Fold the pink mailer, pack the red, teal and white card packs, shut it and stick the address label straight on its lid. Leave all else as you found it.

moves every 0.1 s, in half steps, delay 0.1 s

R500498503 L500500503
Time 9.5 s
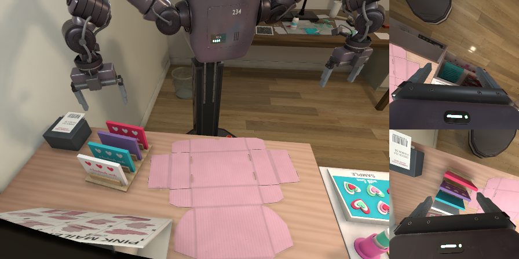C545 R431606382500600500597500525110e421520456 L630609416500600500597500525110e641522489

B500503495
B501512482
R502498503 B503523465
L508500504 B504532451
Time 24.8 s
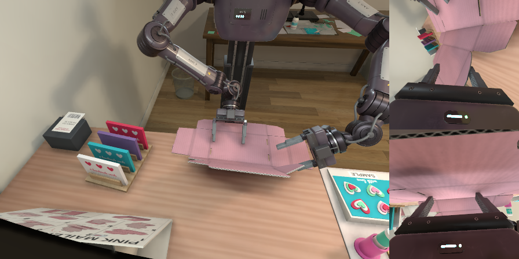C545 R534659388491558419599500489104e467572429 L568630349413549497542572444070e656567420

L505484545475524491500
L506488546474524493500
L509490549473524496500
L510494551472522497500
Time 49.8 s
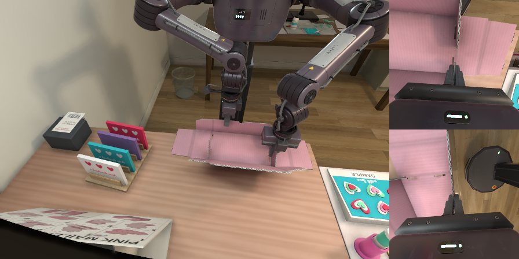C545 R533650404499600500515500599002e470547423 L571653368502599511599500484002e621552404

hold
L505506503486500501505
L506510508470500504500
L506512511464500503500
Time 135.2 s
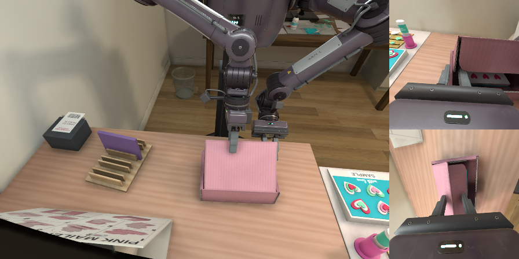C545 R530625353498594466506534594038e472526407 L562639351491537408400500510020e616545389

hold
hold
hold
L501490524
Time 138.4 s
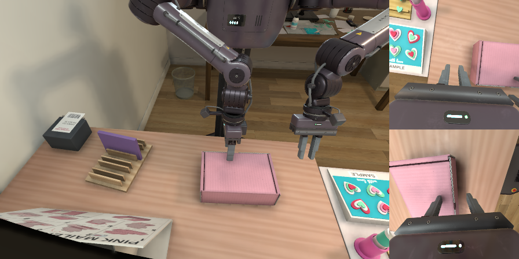C545 R530645364499598483505517598060e474537404 L585630347498593462400500505020e648537402

hold
R470472516497500500486
R441448532493500501500
R423454538490502500500
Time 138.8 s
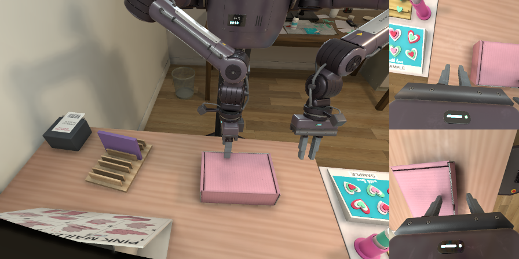C545 R524639367499598480504520598060e467533407 L585630346498593462400500505020e648537402

R411478542490502500500e418480545
R407492541493500501500
R407494541493500501500e410512561
R409496539493502501500e406524572
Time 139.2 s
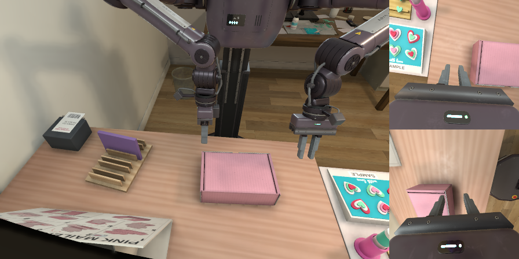C545 R504636376498596473505527596046e447531419 L585630347498593462400500505020e648537402

R408496542493502501500e411536581
R408496542491500502500e415534596
R408496542491500502500e423536609
R408496542491502502500e433540622
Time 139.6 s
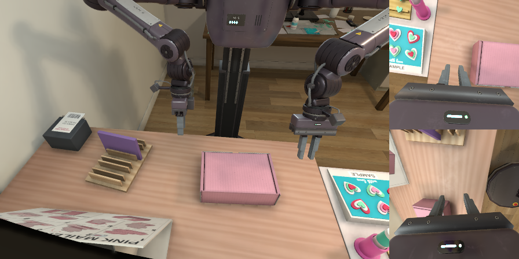C545 R484635384498595467505533594046e427538441 L585630347498593462400500505020e648537402

R408496542491502502500e445546633
R408496542493502501500
R407496541493502501500
R407494541491502502500
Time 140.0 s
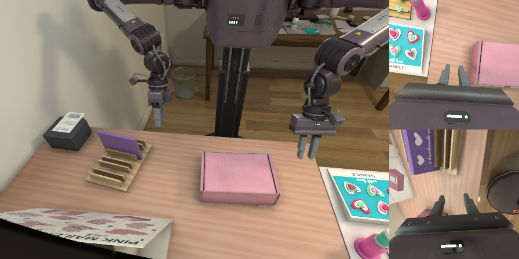C545 R463635393497592462507538592046e418547474 L584630347498593462400500505020e648537402

R410494541491502502500
R410496541488500502500e531536629
R409500539487500503500e540534619
R409502536482502504500e549526610
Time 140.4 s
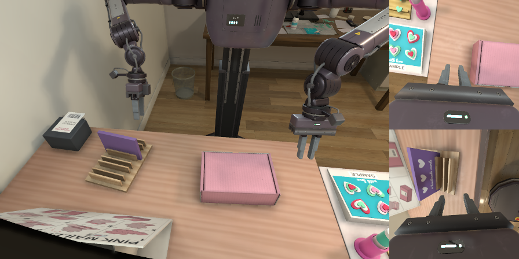C545 R443634402496589454507546589046e424555504 L584630347498593462400500505020e648537402

R408504532477504503500e553516596
R408508532474504503500e554514585
R408506532472504504500e552516566
R408506532470504504500e547514552
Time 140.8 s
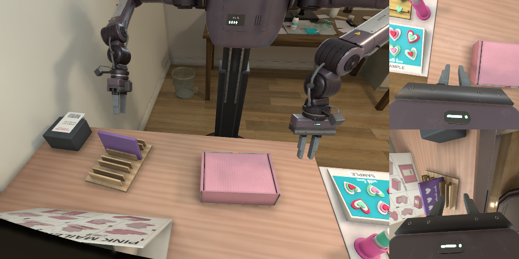C545 R422636409492579439508562578046e437559523 L584630347498593462400500505020e648537402

R410508531470502504500e538516539
R408508532470504504500e523506523
R408506529470504504500e508502507
R408506532471504505500
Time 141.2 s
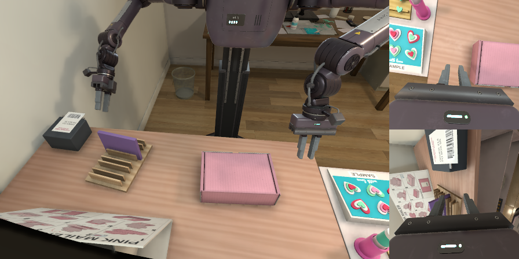C545 R401638416489562422508578562046e442560529 L584629347498593462400500505020e648537402

R408504532470504504500
R409506534470504504500
R417504530472504504500
R451502519484502502500
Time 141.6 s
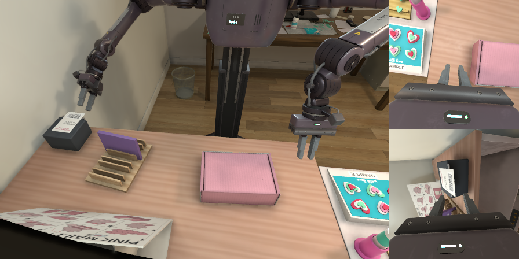C545 R381640422485543411507590542046e442568527 L584630347498593462400500505020e648537402

R486500508
R501496502
hold
hold
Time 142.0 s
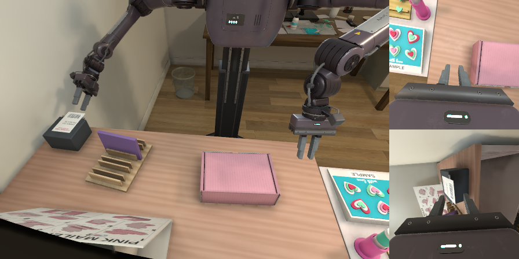C545 R379640423485541410507591541046e442569526 L584630347498593462400500505020e648537402

hold
R503498500
hold
hold
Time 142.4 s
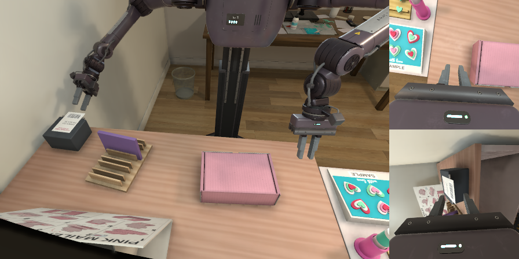C545 R379640423485541410507591541046e442569526 L584630347498593462400500505020e648537402

hold
R501498482
R499500463498500501500
R498500456e484522474
R497502461
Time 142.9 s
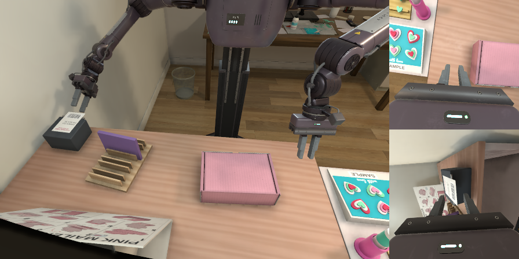C545 R378640417485541410507591540046e440571522 L584630347498593462400500505020e648537402

R500498477
hold
hold
R502498503498500501460
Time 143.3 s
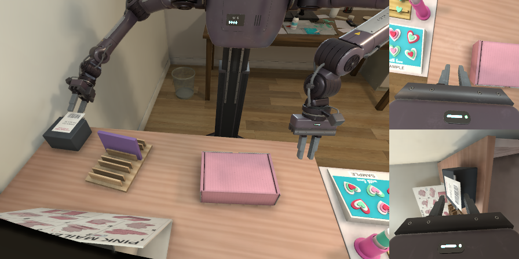C545 R378640413485541410507591540046e439572521 L584630347498593462400500505020e648537402

R501498502500500500460
R501498502500500500460
hold
R501498502500500500464
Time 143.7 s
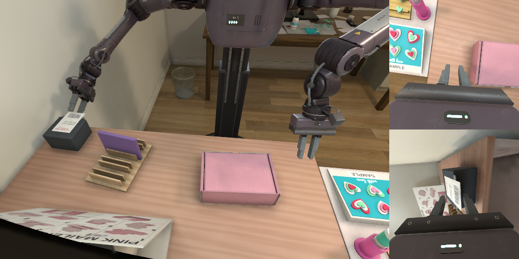C545 R378640413485541410506591540029e439572521 L584630347498593462400500505020e648537402

hold
hold
hold
hold
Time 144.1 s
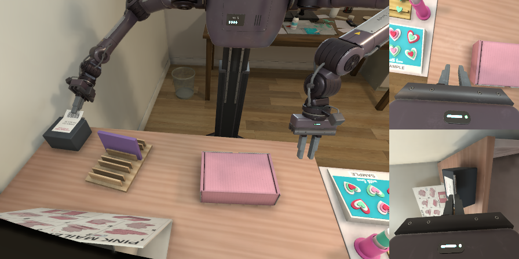C545 R378640413485541410507591540000e439572521 L584630347498593462400500505020e648537402

hold
hold
hold
R508452501
R516410498
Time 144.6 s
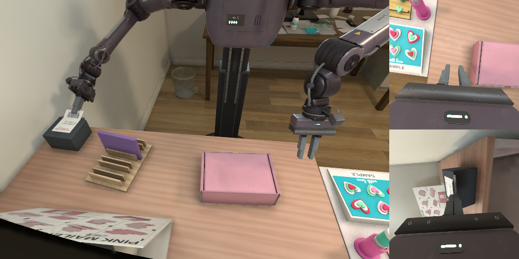C545 R378636412485540410507591540000e439570522 L584630346499593462400501505020e648537402

R537402496500498500500
R556410486e522478531
R572438471
R585466458497496500500
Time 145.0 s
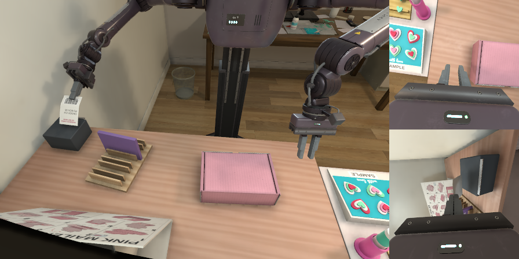C545 R389618409485541410506591540000e444564529 L585629347498593462400500505020e648537402

R591486451e496492498
R594496451500496500500e485482491
R597498451500494500500e483494485
R597498451500494500500e484506482
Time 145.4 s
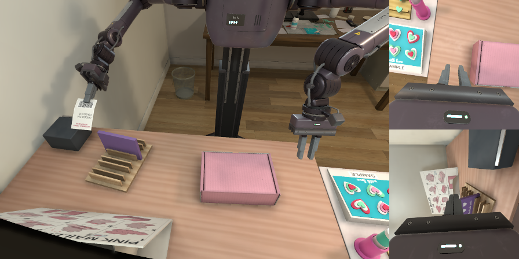C545 R409617398489540409505591540000e442562528 L584630347498593462400500505020e648537402

R595498453500496500500e481512476
R595498453500496500500e476512470
R595498453500496500500e471512464
R594498451498496501500e457498450
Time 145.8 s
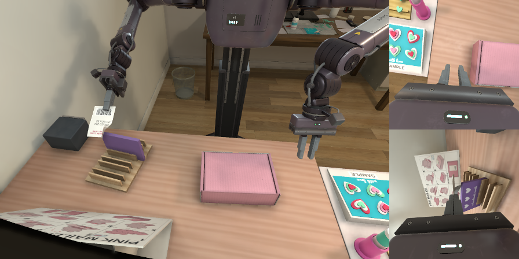C545 R430617387491541409504591540000e437565522 L584630347498593462400500505020e648537402

R594498451498496501500e439472426
R595498453500494500500e429452398
R594498454e431444371
R594498454500496500500e442448350
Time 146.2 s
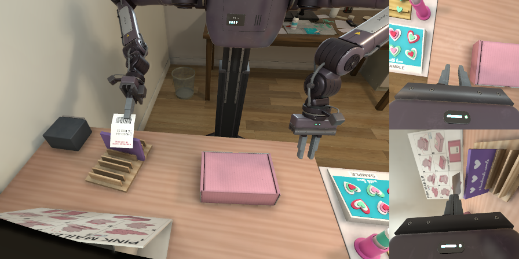C545 R450617375494540409503592540000e423556501 L584630347498593462400500505020e648537402

R598502456500496500500
R600502459500496500500e484480344
R601504466e501502359
R606508472e515528374 L501498502500498500516
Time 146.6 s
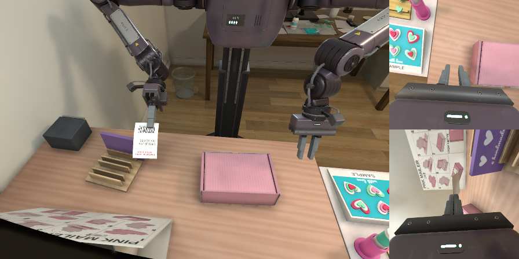C545 R472618366496541409502591541000e419551469 L584630346498593462400500505020e648537402

R605508475e526544385 L489496493
R604510476e536558395 L475496484503500500500
R602510478 L469496481506500501500
R602512478 L471496480
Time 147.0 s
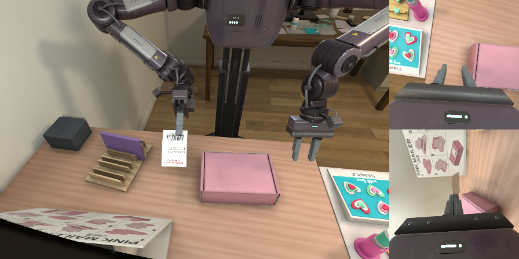C545 R494621360496541409502591541000e426563445 L580629343499593464400500504036e643537399

R604510476 L471494480503500500500
R605510478 L471494480503500500500
R603508479 L471494480503500500500
R603510479 L472494481504500499500
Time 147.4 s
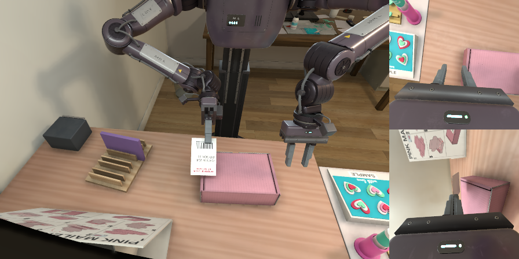C545 R517623354496541409502591541000e443571425 L573628338498594467400500504036e635537395

R603510479 L472494481504498499500
R596508483 L472496481503498500500
R558504492 L483496491
R518500501 L494496499
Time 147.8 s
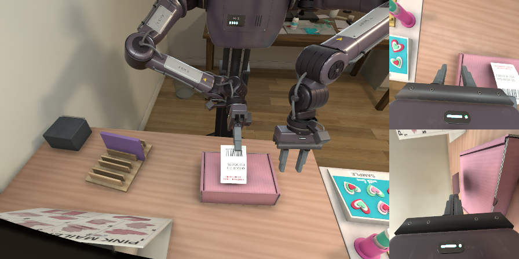C545 R536626349496541409502591541000e459577415 L568628334499595469400500503036e628537392

hold
hold
hold
hold
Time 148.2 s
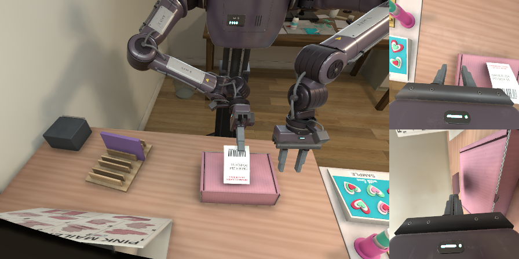C545 R536625350496540409502591540000e459577415 L568628334499595469400500503036e628537392

L502500499
R499500506
L501500502
hold
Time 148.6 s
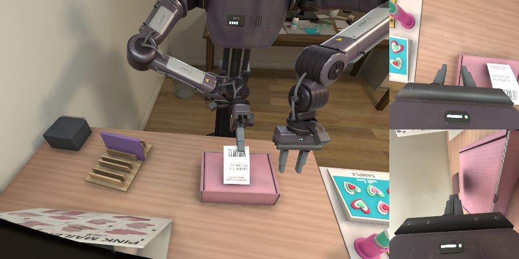C545 R536626350496541409502591541000e459577415 L568628334499595469400500503036e628537392

hold
L500498503
R504506502 L485502504
R513518500500498500500 L460508504
R515526503 L441512503500502500500e445506485
